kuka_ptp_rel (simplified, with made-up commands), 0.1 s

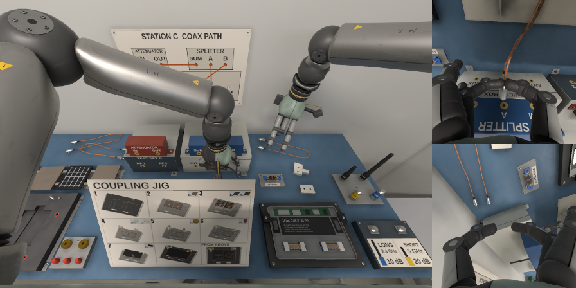R joints 119 35 -127 89 -63 28 -18, 602 -232 196, 2 15 -99, -95 31 3, 23, tips 0 -21 129, 23 103 129, 0 20 130, -23 103 129. L joints 110 8 -115 106 -64 7 95, 478 -4 120, 10 0 -99, 3 100 0, 0, tips 0 9 129, 23 -78 145, 0 -7 131, -23 -78 145. Torso joints 725. Base. Head 0 49. Camera 134 -2 649, 66 0 -75, 0 -100 0

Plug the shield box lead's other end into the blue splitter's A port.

R: PTP_REL {A1 0.12, A2 0.07, A3 0.10, A4 0.26, A5 -0.08, A6 -0.04, A7 0.17}
R: GRIP(22.8)
